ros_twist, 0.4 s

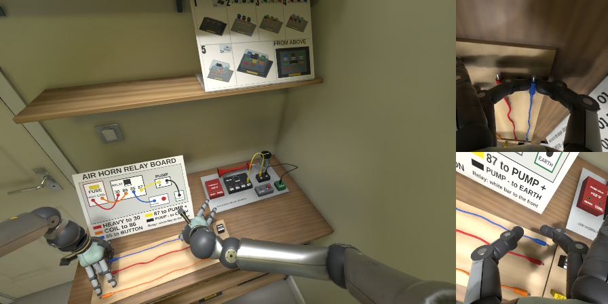R 532 60 108, 67 22 -70, 53 -81 25, 23, tips 0 -22 145, 23 101 130, 0 20 146, -23 102 129. L 489 376 12, -3 -22 -98, 99 15 -6, 5, tips 0 14 128, 23 -96 135, 0 -9 130, -23 -87 141. Base. Camera 138 -14 792, 75 -14 -64, -18 -98 0

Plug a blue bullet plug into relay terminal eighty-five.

right_twist: {linear: {x: -0.095, y: 0.010, z: -0.090}, angular: {x: -0.04, y: 0.00, z: 0.10}}
right_gripper: {position: 0.024}
right_thumb: {thumb_x: 0.000, thumb_y: 0.000, thumb_z: 0.000}
right_index: {index_x: 0.000, index_y: 0.002, index_z: -0.003}
right_middle: {middle_x: 0.000, middle_y: 0.000, middle_z: 0.000}
right_ring: {ring_x: 0.000, ring_y: 0.000, ring_z: 0.000}
left_twist: {linear: {x: 0.001, y: 0.001, z: 0.028}, angular: {x: 0.00, y: 0.00, z: 0.00}}
left_gripper: {position: 0.000}
left_thumb: {thumb_x: 0.000, thumb_y: 0.000, thumb_z: 0.000}
left_index: {index_x: 0.000, index_y: 0.000, index_z: 0.000}
left_middle: {middle_x: 0.000, middle_y: 0.000, middle_z: 0.000}
left_ring: {ring_x: 0.000, ring_y: 0.000, ring_z: 0.000}
cmd_vel: {linear: {x: 0.000, y: 0.000}, angular: {z: 0.000}}
